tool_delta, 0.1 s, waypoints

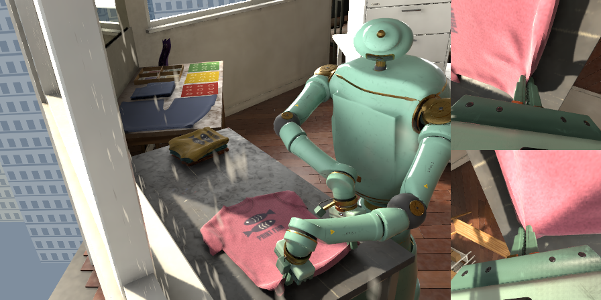R 314 828 905, 13 96 -26, -46 29 84, 3. L 105 828 784, -14 96 25, 45 29 -85, 4. Base. Camera 1676, -4 47 88, 100 8 0

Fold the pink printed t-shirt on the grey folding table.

R500496513497499500497 L500510508500500500497 B500500500
